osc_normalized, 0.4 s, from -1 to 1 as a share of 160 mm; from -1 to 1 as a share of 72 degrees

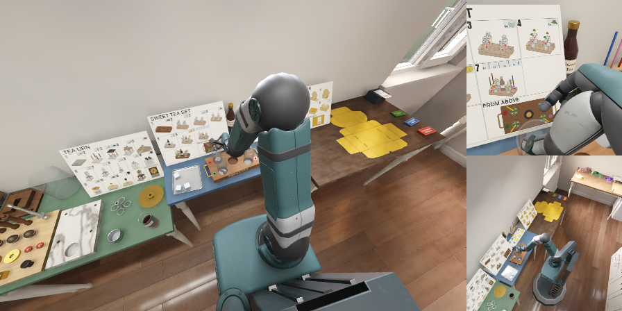R 563 117 172, 31 53 -79, 87 -50 0, 25, tips 15 19 125, 15 75 126, 6 43 74. Base. Head -13 53. Camera 12 156 798, 59 -14 -80, -23 -97 0

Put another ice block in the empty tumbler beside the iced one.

[-0.175, 0.253, -0.037, -0.125, 0.015, 0.176, 0.39, 0.000, 0.000, 0.000, 0.000, 0.000, 0.000, 0.000, 0.000, 0.000, 0.000, 0.000, 0.000, 0.000, 0.000]
